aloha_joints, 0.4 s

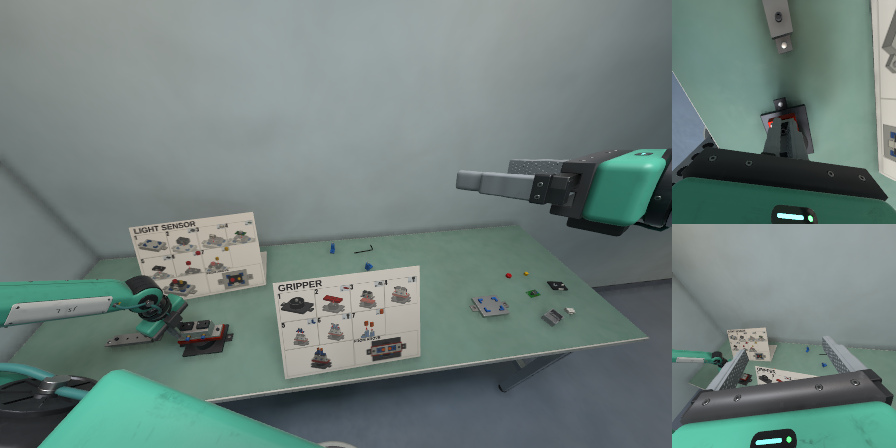R joints 70 38 -21 142 -108 86 45, 436 -102 1507, 64 70 -32, 71 -69 -11, 110. L joints 30 95 -77 109 -104 44 109, 319 579 936, 1 0 -100, 100 -4 1, 10. Torso joints 835. Base. Head 15 40. Camera 136 24 1637, 74 20 -64, 26 -96 0
[0.523, 1.657, -1.339, 1.904, -1.815, 0.773, 1.894, 0.09, 1.213, 0.658, -0.362, 2.475, -1.878, 1.497, 0.793, 1.00, 0.835, 0.000, 0.000, 0.000, 0.267, 0.690]

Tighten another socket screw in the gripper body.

[0.513, 1.664, -1.340, 1.919, -1.830, 0.768, 2.733, 0.22, 1.213, 0.658, -0.362, 2.475, -1.878, 1.497, 0.793, 1.00, 0.835, 0.000, 0.000, 0.000, 0.267, 0.690]
